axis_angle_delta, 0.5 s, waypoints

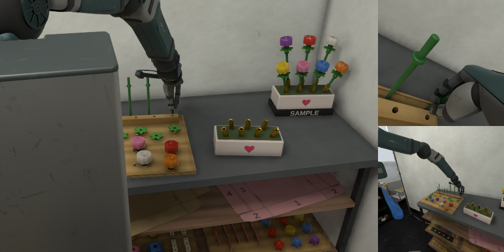R 689 -349 64, 0 0 -100, 86 -50 0, 0, tips 15 38 124, 24 54 126, 7 52 125. Base. Camera -433 -96 669, 83 -23 -51, -26 -97 2

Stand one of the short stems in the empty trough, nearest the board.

position: -1.4 -0.5 4.5; rotation: -0.76 -0.65 -0.01 1.3; thumb: 0.0 0.4 -0.1; index: 0.0 -0.3 -0.1; middle: 0.0 -0.2 -0.1
base: 0.0 0.0 0.0
